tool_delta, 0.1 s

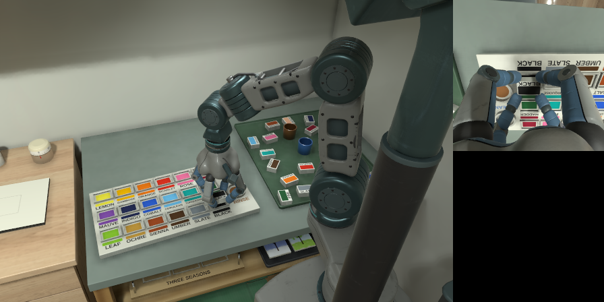R -20 720 735, 0 100 0, -92 0 40, 43, tips 0 -30 157, 31 0 156, 0 31 157, -31 0 157. Base. Camera 774, 0 62 79, 100 0 0

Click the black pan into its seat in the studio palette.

R500500510500500500485t500510496i485500494m500484494r516500494 B500500500
